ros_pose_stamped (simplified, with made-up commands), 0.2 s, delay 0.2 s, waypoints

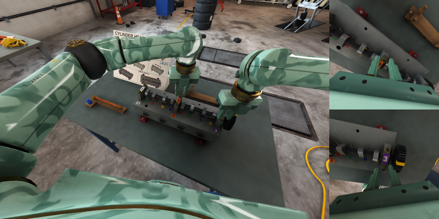R 397 -183 173, 0 0 -100, 14 -99 0, 26. L 500 -9 172, 0 0 -100, 14 -99 0, 26. Base. Camera 134 11 529, 59 9 -80, 15 -99 0
right_pose: {position: {x: 0.3965, y: -0.1827, z: 0.1730}, orientation: {x: 0.997, y: 0.072, z: 0.000, w: 0.000}}
right_gripper: {position: 0.0259}
left_pose: {position: {x: 0.5001, y: -0.0090, z: 0.1716}, orientation: {x: 0.997, y: 0.072, z: 0.000, w: 0.000}}
left_gripper: {position: 0.0258}
base: {forward: 0.0000, left: 0.0000, turn_left: 0.000}

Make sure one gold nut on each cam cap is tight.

right_pose: {position: {x: 0.3621, y: -0.2412, z: 0.2046}, orientation: {x: 0.961, y: 0.275, z: 0.001, w: -0.001}}
left_pose: {position: {x: 0.4986, y: 0.0544, z: 0.1919}, orientation: {x: 0.969, y: 0.247, z: 0.000, w: 0.001}}
